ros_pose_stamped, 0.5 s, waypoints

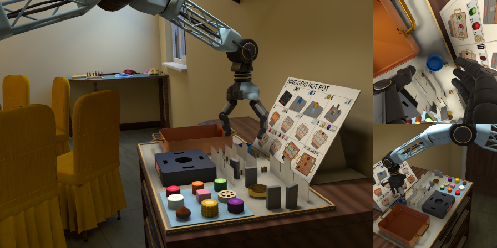R 959 46 100, 1 -2 -100, 73 -68 2, 92, tips 0 -59 176, 30 56 178, 0 56 178, -30 56 178. Camera 254 -1009 424, 40 89 -23, 90 -42 -4
pose: {position: {x: 0.9595, y: 0.0456, z: 0.1001}, orientation: {x: 0.916, y: 0.400, z: 0.003, w: 0.011}}
gripper: {position: 0.0924}
thumb: {thumb_x: 0.0000, thumb_y: -0.0593, thumb_z: 0.1757}
index: {index_x: 0.0303, index_y: 0.0564, index_z: 0.1780}
middle: {middle_x: 0.0000, middle_y: 0.0564, middle_z: 0.1780}
ring: {ring_x: -0.0303, ring_y: 0.0564, ring_z: 0.1780}

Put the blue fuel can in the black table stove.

pose: {position: {x: 0.9587, y: 0.0452, z: 0.0755}, orientation: {x: 0.916, y: 0.401, z: 0.004, w: 0.011}}
gripper: {position: 0.0771}
thumb: {thumb_x: 0.0000, thumb_y: -0.0512, thumb_z: 0.1757}
index: {index_x: 0.0303, index_y: 0.0472, index_z: 0.1779}
middle: {middle_x: 0.0000, middle_y: 0.0472, middle_z: 0.1779}
ring: {ring_x: -0.0303, ring_y: 0.0472, ring_z: 0.1779}
